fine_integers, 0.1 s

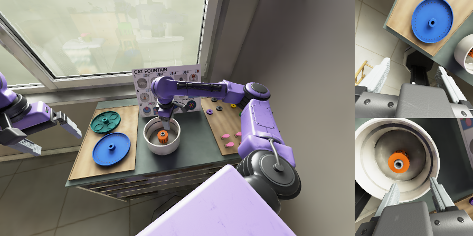R 450 -204 141, 0 -4 -100, 70 -72 3, 63. L 453 168 297, 0 0 -100, 0 -100 0, 94. Base. Head -32 50. Camera 115 -40 612, 54 -35 -77, -54 -84 0
45033,-20353,14103,28765,11670,-253,6282,45345,16783,29720,31409,9,2,9400,0,0,0,-5671,8735

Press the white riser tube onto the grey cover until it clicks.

45137,-28901,15927,27787,13081,-699,5882,45333,16703,29728,31416,13,0,9400,4,1,-1,-5661,8736
